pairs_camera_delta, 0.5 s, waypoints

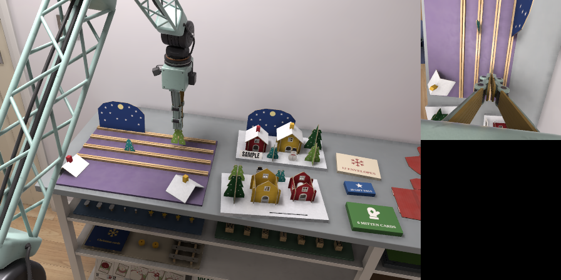R -119 -62 1354, -5 82 57, 19 -56 81, 2. Camera 857, 5 -82 -57

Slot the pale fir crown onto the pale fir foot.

position x=+86 y=+12 z=-75 rotation rx=-1.7 ry=+25.5 rz=+18.4 grip=-2
